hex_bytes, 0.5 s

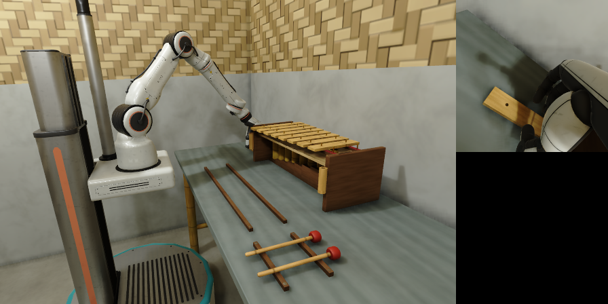R 155 411 1398, 0 100 -1, 95 0 32, 29, tips 23 31 155, 24 101 157, 9 62 105, -14 57 94, -30 56 85. Base. Camera 434, -1 29 96, 100 4 0

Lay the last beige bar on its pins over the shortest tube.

8047F783A8108157F9C9A800800800800800800800800800800800800800800800800800800
